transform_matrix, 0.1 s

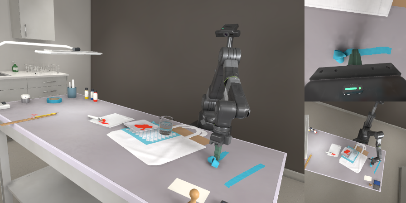R 590 249 13, 0 0 -100, -100 6 0, 0. Camera 1458 490 450, -79 -57 -23, -59 80 7
matrix: -0.055 -0.998 -0.002 0.590 -0.998 0.055 0.000 0.249 0.000 0.002 -1.000 0.013; gripper: 0.000

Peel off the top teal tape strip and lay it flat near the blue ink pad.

matrix: -0.055 -0.998 0.001 0.591 -0.998 0.055 -0.001 0.249 0.001 -0.001 -1.000 0.012
